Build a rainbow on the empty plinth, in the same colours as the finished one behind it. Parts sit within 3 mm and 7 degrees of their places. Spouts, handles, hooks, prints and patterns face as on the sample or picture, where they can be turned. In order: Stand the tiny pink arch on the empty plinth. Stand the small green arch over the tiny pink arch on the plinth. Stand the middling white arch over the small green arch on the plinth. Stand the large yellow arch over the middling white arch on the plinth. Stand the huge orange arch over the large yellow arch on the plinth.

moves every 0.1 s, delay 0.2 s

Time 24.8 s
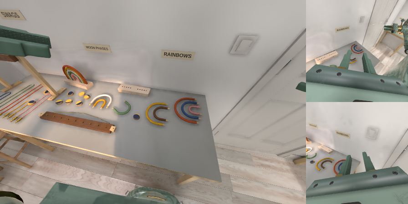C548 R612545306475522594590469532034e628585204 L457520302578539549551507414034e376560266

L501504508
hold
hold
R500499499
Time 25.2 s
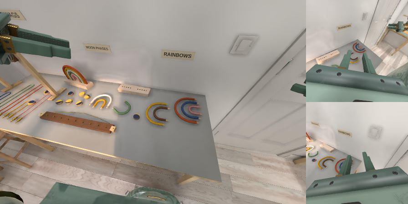C548 R610546307473523593589469533034e628584204 L458524309576542549551506414034e375558266

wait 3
L500498499
hold
hold
L500500500
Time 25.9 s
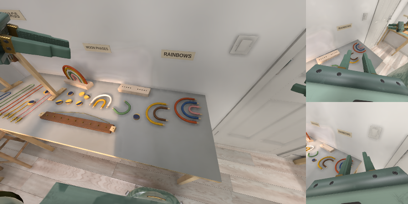C548 R610546307473523593589469533034e628584204 L458523309576542549552506415034e375558266

hold
B501501495
B503504482
B506509463
B509512448
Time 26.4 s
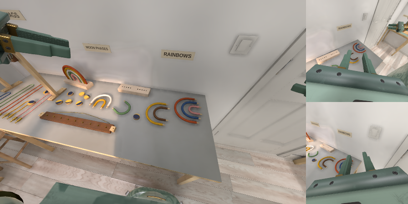C548 R610546307473523593589469533034e628584204 L458523309576542549552507415034e375558266

B511513441
B510513442
B508511451
B505508467
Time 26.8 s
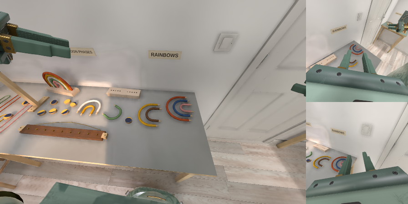C548 R610545307473523593589469533034e629584204 L458523309576542549552506415034e375558266

B503503486
hold
hold
hold
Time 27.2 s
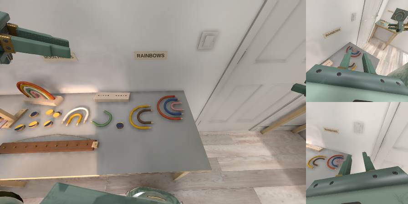C548 R610545306473523593589469533034e628584204 L458523309576542549552506415034e375558265

hold
hold
hold
L504505504500500500492
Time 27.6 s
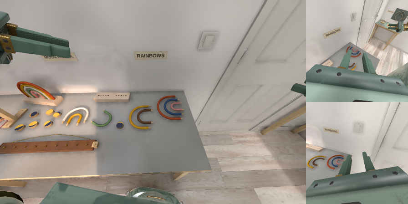C548 R610545307473523593589469533034e628584204 L458523309576542549552507415034e375558266

L508512509499500501500
R499500500 L515523516498500502500
L521531522498500502500
L526536525498500502500
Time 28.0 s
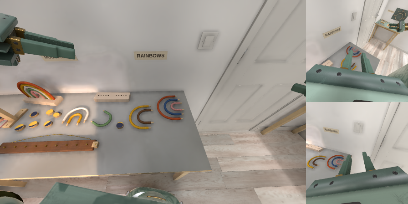C548 R610545307473523593589469533034e628584204 L460526311576543549552506415026e375558266

L528538526498500503500e512511520
L529539527498500503500e518517525
L529540526498500503500e522520525
L529540526498500503500
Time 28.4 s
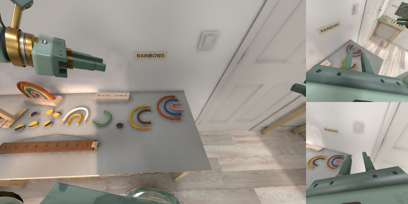C548 R610546307473523593589469533034e628584204 L470540321575547547551505414026e378560271

L530539525498500503500
L530539524498500503500
L531539524498500503500
L531540523498500503500
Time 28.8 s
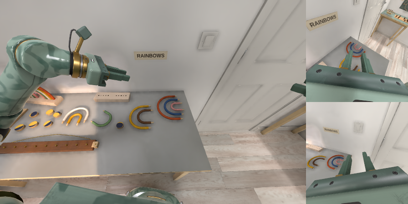C548 R610546307473523593589469533034e628584204 L482557333573552545551504414026e388569281

L532539523498500503500
L532539522498500502500
L533539521497499502500
L533540521497499503500
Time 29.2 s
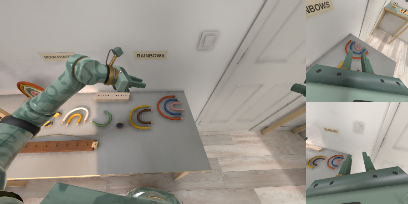C548 R610546307473523593589469533034e628584204 L495574343571556543550504413026e400577289

L533539521498500503500
L534539520498500503500
L534539519498500503500
L535538518498500503500
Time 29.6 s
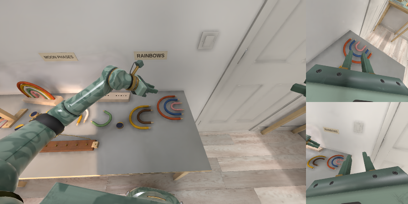C548 R610546307473523593589469533034e628584204 L509591352568561541550502413026e414583294

L535538518498499503500
L536539517498499503500
L536538517498500503500
L535536516498500503500
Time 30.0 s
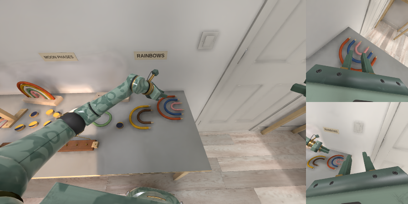C548 R610546307473523593589469533034e628584204 L524607360566565538550501413026e431587297

L533534514
L525526510499499502500
L516516506
L508507503
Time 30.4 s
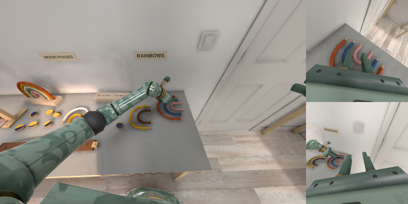C548 R610546307473523593589469533034e628584204 L539623367563569536549500413026e450587299

L502502501500500500500
hold
hold
hold
